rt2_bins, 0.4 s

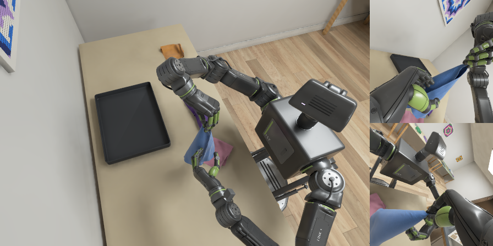R 414 -67 1190, 4 33 -94, -83 53 15, 0, tips 12 40 125, 21 49 125, 4 47 125, -12 47 122, -28 49 109. L 419 -16 1062, -56 -82 -10, -83 56 0, 38, tips 15 -21 124, 21 -73 125, 4 -74 125, -13 -74 122, -28 -76 109. Base. Camera 618 275 1835, -18 -49 -85, -94 33 0

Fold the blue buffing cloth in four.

0 128 128 128 128 128 128 255 128 128 128 128 128 128 128 128 128 128 128 128 128 128 128 129 123 128 127 127 84 171 128 126 128 128 129 128 128 129 128 128 130 128 128 130 128 128 128 128
